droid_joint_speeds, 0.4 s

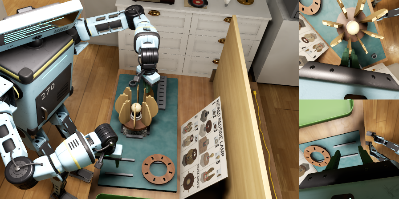R joints 90 38 -75 97 81 -97 -53, 486 -188 161, 0 2 -100, -93 -36 -1, 56. L joints 119 37 -98 96 -76 91 -56, 480 186 268, -1 1 -100, -91 41 1, 5. Torso joints 497. Base. Camera 860 -719 1282, -25 62 -74, 91 42 5

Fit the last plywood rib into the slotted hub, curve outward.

[0.00, 0.00, 0.00, 0.00, 0.00, 0.00, 0.00, 0.49, -0.01, 0.00, 0.00, 0.01, -0.01, -0.01, 0.00, 1.00, 0.000, 0.000, 0.000, 0.000]
